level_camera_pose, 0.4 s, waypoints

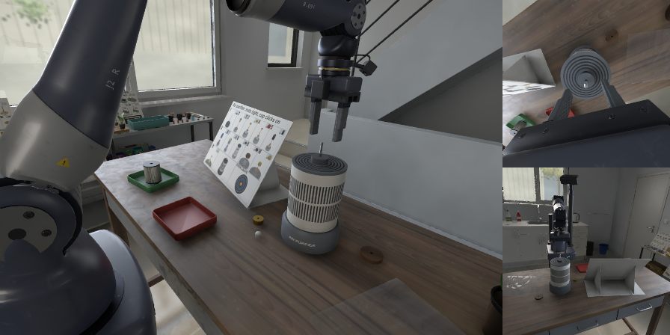R 171 150 551, 0 100 -1, 56 -1 -83, 57. Base. Camera 438, 1 40 92, 100 -3 0
R543537388500600499556499417057 B500500500

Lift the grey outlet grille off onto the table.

R542552388500600499556499417057
